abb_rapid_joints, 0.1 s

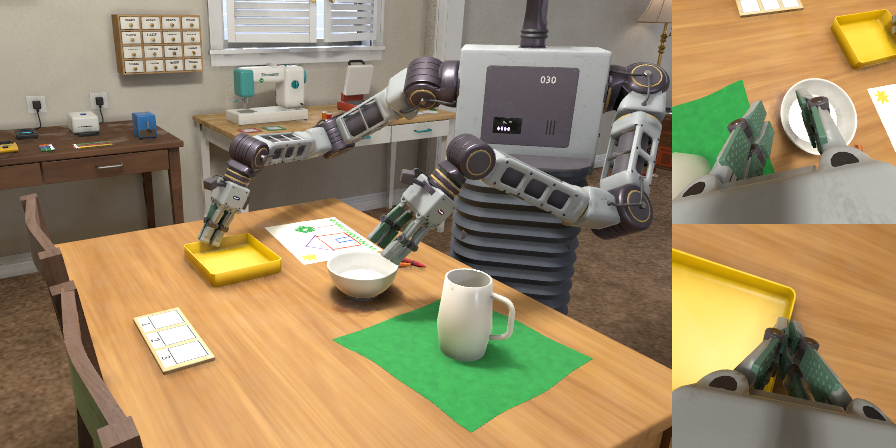R joints -39 48 46 109 -136 74 33, 378 -731 42, 33 -34 -88, -71 -71 1, 3. L joints 46 -5 -52 85 -139 74 18, 556 -265 140, 23 -61 -76, -73 -62 28, 42. Torso joints 263. Camera 1625 -110 571, -91 -22 -34, -24 97 1
T_ROB_R: MoveAbsJ [-39.5,47.5,45.8,108.6,-136.5,73.6,33.0], vmax, fine, tool0;
T_ROB_R: g_MoveTo 2.6;
T_ROB_L: MoveAbsJ [46.3,-5.5,-52.4,84.7,-138.7,74.4,17.7], vmax, fine, tool0;
T_ROB_L: g_MoveTo 42.0;
Set_torso [263.0];

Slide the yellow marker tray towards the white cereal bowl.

T_ROB_R: g_MoveTo 0.2;
